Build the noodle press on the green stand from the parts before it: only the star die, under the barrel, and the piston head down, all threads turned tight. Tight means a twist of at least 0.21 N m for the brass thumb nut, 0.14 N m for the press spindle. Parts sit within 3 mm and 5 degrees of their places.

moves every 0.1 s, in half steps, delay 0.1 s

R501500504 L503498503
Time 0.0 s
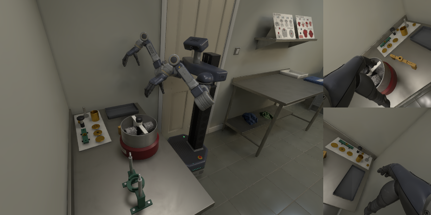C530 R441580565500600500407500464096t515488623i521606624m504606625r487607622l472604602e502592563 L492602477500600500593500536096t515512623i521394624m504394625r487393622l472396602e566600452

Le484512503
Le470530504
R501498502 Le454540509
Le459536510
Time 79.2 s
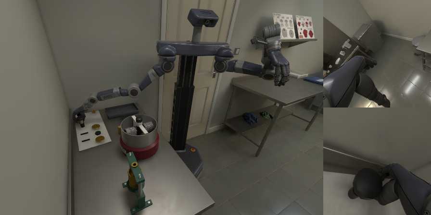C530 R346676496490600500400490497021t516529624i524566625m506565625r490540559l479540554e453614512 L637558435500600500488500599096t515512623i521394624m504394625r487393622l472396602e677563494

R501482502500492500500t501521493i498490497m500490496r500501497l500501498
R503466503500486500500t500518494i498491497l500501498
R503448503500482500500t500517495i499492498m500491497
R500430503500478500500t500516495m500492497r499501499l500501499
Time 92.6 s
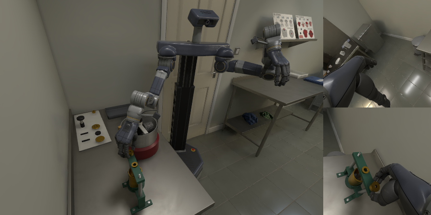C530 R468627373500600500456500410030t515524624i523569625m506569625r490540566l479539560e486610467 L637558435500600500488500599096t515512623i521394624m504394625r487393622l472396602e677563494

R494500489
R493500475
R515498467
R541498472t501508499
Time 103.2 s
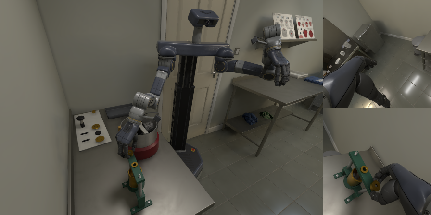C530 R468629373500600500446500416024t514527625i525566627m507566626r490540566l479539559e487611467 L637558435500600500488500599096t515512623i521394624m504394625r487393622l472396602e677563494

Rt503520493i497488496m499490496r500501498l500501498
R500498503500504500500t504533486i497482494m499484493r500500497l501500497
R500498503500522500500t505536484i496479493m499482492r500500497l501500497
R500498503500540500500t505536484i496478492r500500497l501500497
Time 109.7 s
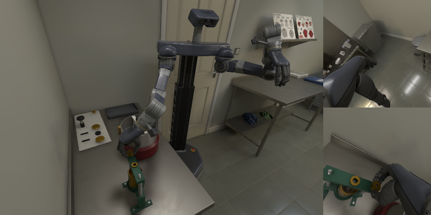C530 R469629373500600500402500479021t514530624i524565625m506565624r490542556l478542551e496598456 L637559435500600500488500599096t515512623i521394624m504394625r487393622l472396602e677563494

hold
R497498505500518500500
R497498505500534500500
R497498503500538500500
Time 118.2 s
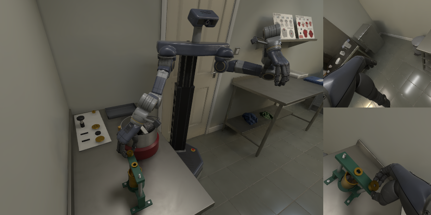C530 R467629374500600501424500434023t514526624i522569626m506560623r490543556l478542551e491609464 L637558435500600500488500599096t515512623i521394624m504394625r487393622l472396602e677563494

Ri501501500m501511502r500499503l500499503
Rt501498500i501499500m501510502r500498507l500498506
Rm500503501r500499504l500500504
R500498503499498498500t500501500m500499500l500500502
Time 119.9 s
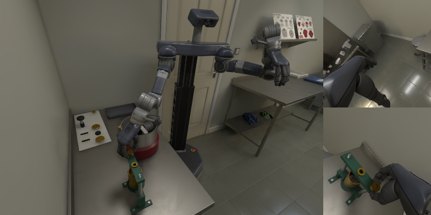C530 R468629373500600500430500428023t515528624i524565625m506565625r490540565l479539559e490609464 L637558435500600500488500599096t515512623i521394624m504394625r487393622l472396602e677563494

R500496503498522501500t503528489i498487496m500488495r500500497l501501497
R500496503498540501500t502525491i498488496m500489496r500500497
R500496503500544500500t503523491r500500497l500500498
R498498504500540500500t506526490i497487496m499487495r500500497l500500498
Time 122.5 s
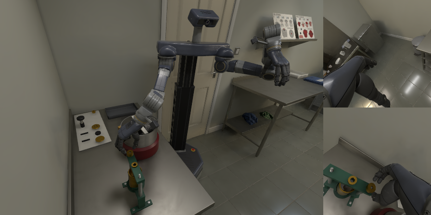C530 R467622374500600500407500464033t511523624i525570625m507572625r490542557l478542551e495601458 L637558435500600500488500599096t515512623i521394624m504394625r487393622l472396602e677563494

R443446538500510500500t503498501i499502500r500499503l500499503
R425458551500512500500r500500502l500500502e456496510
R416472558500514500500r500500502l500500502
R412482563500514500500r500500502
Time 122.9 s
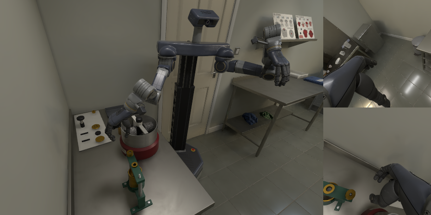C530 R452611384500600500404500474039t514519625i524574625m507574625r490541562l478540556e486599459 L637558435500600500488500599096t515512623i521394624m504394625r487393622l472396602e677563494

R415490564500512500500r500500502
R418496567501512502500r500500502l500500502
R417500570501512502500r500500502
R419504571500512500500
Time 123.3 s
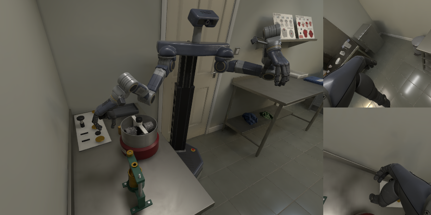C530 R433610398500600500401500483039t514520625i524574625m507574625r490541565l478540558e477603466 L637558435500600500488500599096t515512623i521394624m504394625r487393622l472396602e677563494

R421508571500512500500r500499501l501500501
R424510575500512500500r500499501
R425512576500514500500l501499501
R428516576500514500500
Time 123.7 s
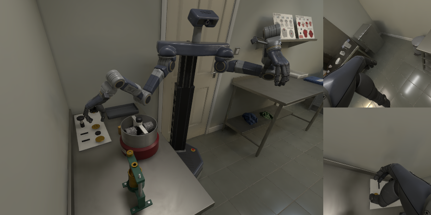C530 R416612415500600500400500493039t514520625i524574625m507574625r490540566l479539560e471608474 L637558435500600500488500599096t515512623i521394624m504394625r487393622l472396602e677563494

R431516580500512500500
R432518581500512500500
R435520581501512502500e476516540
R437522584501512502500
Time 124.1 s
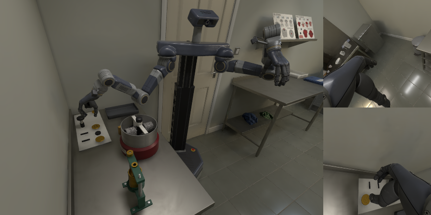C530 R401617432500600500400500502039t514520625i524574625m507574625r490540566l479539560e466612482 L637558435500600500488500599096t515512623i521394624m504394625r487393622l472396602e677563494

R440522585500514500500
R444524587500514500500
R445524588500512500500
R447528590500512500500
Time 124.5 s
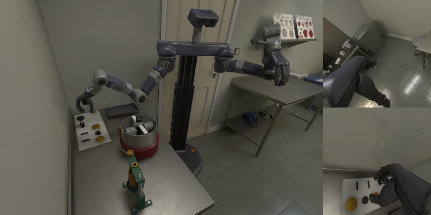C530 R388622451500600500401500512039t514520625i524574625m507574625r490540566l479539560e463615491 L637558435500600500488500599096t515512623i521394624m504394625r487393622l472396602e677563494

R449528590500512500500
R454530592501512502500
R455530591501514502500
R458532591500514500500
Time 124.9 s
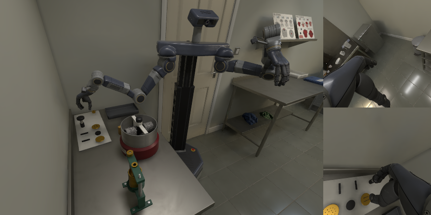C530 R377629471500600500402500521039t514520625i524574625m507574625r490540566l479539560e462618498 L637558435500600500488500599096t515512623i521394624m504394625r487393622l472396602e677563494

R460534594498512501500e494512541
R463536594498512501500
R465536593501512502500
R468538593501512502500
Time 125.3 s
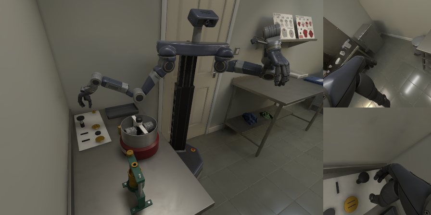C530 R369637492500600500405500530039t514520625i524574625m507574625r490540566l479539560e461621507 L637558435500600500488500599096t515512623i521394624m504394625r487393622l472396602e677563494

R469540595500514500500
R473544594500514500500
R475544593501512502500
R476550591501512502500
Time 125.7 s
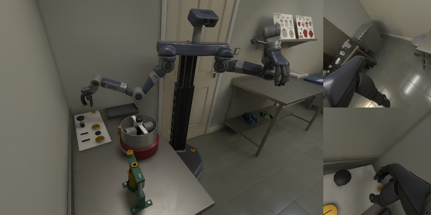C530 R362647512500600500408500540039t514520625i524574625m507574625r490540566l479539560e460622513 L637558435500600500488500599096t515512623i521394624m504394625r487393622l472396602e677563494

R478552590498512501500
R483556584498512501500
R487556573501514502500
R490554554501514502500
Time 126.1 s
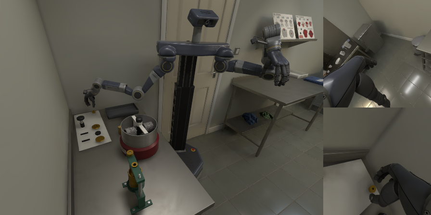C530 R358660530500600500413500549039t514520625i524574625m507574625r490540566l479539560e459621518 L637558435500600500488500599096t515512623i521394624m504394625r487393622l472396602e677563494

R495548538500512500500
R498536523500510500500
R500524510501506502500
R501512504
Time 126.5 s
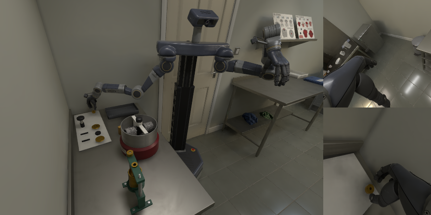C530 R357668535500600500416500555039t514520625i524574625m507574625r490540566l479539560e458621520 L637558435500600500488500599096t515512623i521394624m504394625r487393622l472396602e677563494

hold
R501498502
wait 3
R503498500
hold
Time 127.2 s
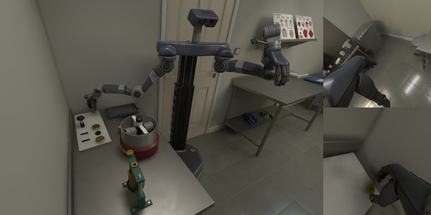C530 R357669536500600500416500555039t514520625i524574625m507574625r490540566l479539560e458621520 L637558435500600500488500599096t515512623i521394624m504394625r487393622l472396602e677563494

hold
hold
R501506502
R503512500
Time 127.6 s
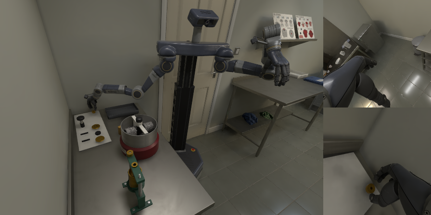C530 R358670535500600500416500555039t514520625i524574625m507574625r490540566l479539560e459621520 L637558435500600500488500599096t515512623i521394624m504394625r487393622l472396602e677563494

R503518500
R503522500
R501520502
R501516502t501505500i500496500m499495500
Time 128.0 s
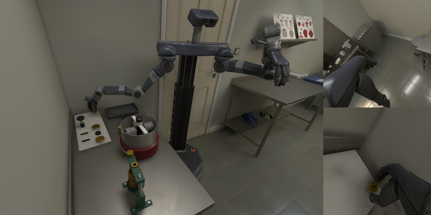C530 R358674535500600500416500555039t514520625i524574625m507574625r490540566l479539560e459621520 L637558435500600500488500599096t515512623i521394624m504394625r487393622l472396602e677563494

R500510503t501506500i500490500
R500506503t500506500i500494500m500495500
R500502503t500505500i500495500m500495500
R503500503t500502500i500499500m500498500
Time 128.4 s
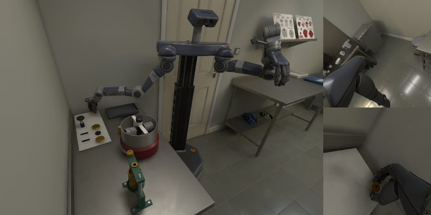C530 R358676535500600500416500555027t515526625i524567625m506568626r490540566l479539560e459621520 L637558435500600500488500599096t515512623i521394624m504394625r487393622l472396602e677563494

Rt501513496i499493498m500494497r500500499l500501499
Rt503526491i498487496m500489495r500500497l500500497
Rt503530488i498485495m499487494l501500497
Rt503528489r500500497l501500497
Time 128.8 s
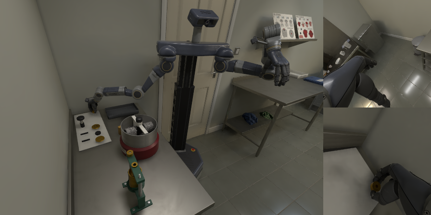C530 R358676535500600500416500555022t515529624i524565625m506566625r490540564l479539557e459621520 L637558435500600500488500599096t515512623i521394624m504394625r487393622l472396602e677563494

Ri498484495m499486495r500500497l501501497
Rt503526490r500500497
R501496502t501519494i498489497m501489496r500500497l500500498
R501488502500496500500t501514496i498492498m501492497r500500497l500500498
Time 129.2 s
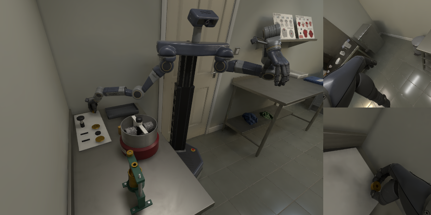C530 R358676535500600500416500555021t515529624i524564625m506566625r490540560l479540554e459621520 L637558435500600500488500599096t515512623i521394624m504394625r487393622l472396602e677563494

R502478499500488500500t501512497m500493498l500500498
R500464490499480498500t501511497i498493498m500494498r500501498l500501498
R502450477499474498500t501511497i499494498e505506506
R502444455498470501500t501512497i499493498r500501499l500501499
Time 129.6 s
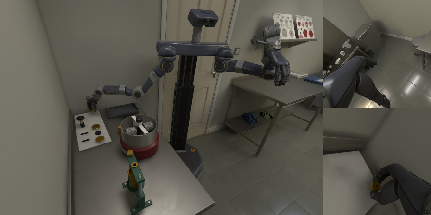C530 R358669532500600500410500543023t515528624i524565625m506566625r491540558l479541552e460622521 L636558435500600500488500599096t515512623i521394624m504394625r487393622l472396602e677563494

R504446435498470501500t501515496i499492498m500493498r499501499l500501499
R506448418500470500500t501519494i498490497m500491496
R508452408500470500500r499501499
R510456404500470500500r500501499
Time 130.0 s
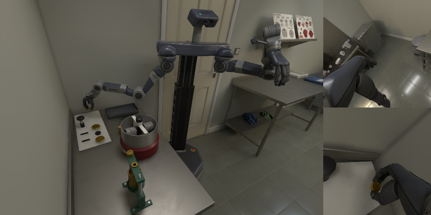C530 R359658515500600500402500521022t514528624i524564625m506566625r490541557l478542551e461623517 L637558435500600500488500599096t515512623i521394624m504394625r487393622l472396602e676563494

R513460405500470500500t502519494m500491497r500502499
R516464405499470498500
R518466405497472500500
R523468404498472501500
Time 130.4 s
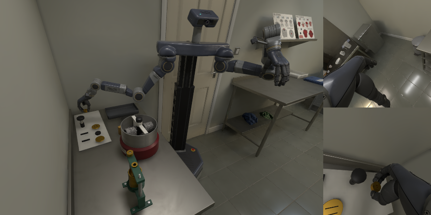C530 R361651496500600500400500501022t514528624i524564625m506566625r490543556l478542551e460622513 L637558435500600500488500599096t515512623i521394624m504394625r487393622l472396602e677563494

R526468405500470500500
R528470405499470498500
R531472405499470498500
R535472407500470500500e498490478
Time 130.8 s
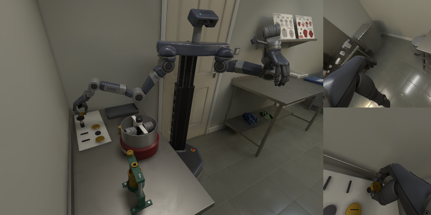C530 R366645474500600500402500478022t514528624i524564625m506566625r490543556l478542551e460620507 L637558435500600500488500599096t515512623i521394624m504394625r487393622l472396602e677563494

R539472409498470501500e499490480
R541472410498470501500
R545472409499470498500
R550474413499472498500
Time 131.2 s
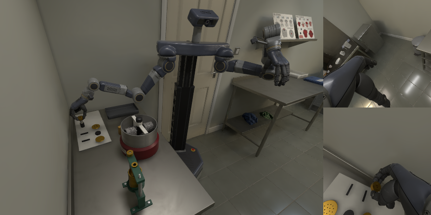C530 R376638450500600500411500454022t514528624i524564625m506566625r490543556l478542551e460617500 L637558435500600500488500599096t515512623i521394624m504394625r487393622l472396602e677563494

R554476415500472500500
R556476416500470500500
R558476419500470500500
R562478421497470500500
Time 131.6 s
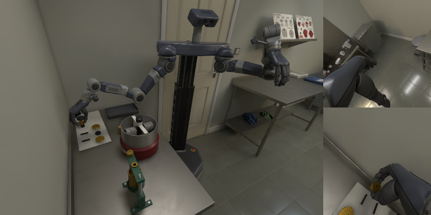C530 R388634431500600501424501435022t514528624i524564625m506566625r490543556l478542551e461615493 L637558435500600500488500599096t515512623i521394624m504394625r487393622l472396602e677563494

R566476423497470500500
R569476426500470500500
R573478428500470500500t503518495
R575480431500472500500
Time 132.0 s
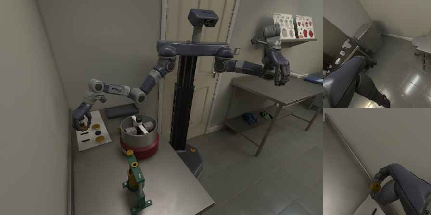C530 R403629414500600500441500419022t515528624i524564625m506566625r490543556l478542551e463613486 L637558435500600500488500599096t515512623i521394624m504394625r487393622l472396602e677563494

R577478433500472500500
R579480436499470498500
R582480439499470498500e510486474
R584480442500470500500
